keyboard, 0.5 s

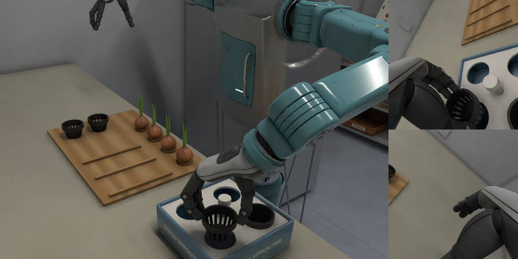R -260 231 1226, 0 100 0, -91 0 -42, 96, tips 15 -12 123, 21 106 124, 4 106 125. L 45 389 478, 0 100 1, 95 1 -30, 54, tips 15 -11 125, 21 -81 126, 4 -80 126. Base. Camera 1345, 0 44 90, 100 -1 0

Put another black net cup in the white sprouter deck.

L> d1 f10 s1 x15
